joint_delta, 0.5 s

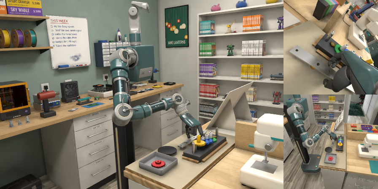R joints 25 31 -60 113 3 -84 68, 455 -41 39, -1 0 -100, 100 -8 -1, 43, tips 15 18 124, 24 76 125, 6 76 125, -10 41 66, -22 39 59. Torso joints 838. Base. Camera 990 -1192 550, -59 78 -20, 80 60 -5

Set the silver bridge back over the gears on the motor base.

R508503490498503502508467t500512500i500489500m500489500r500500500l500500500 B500500500
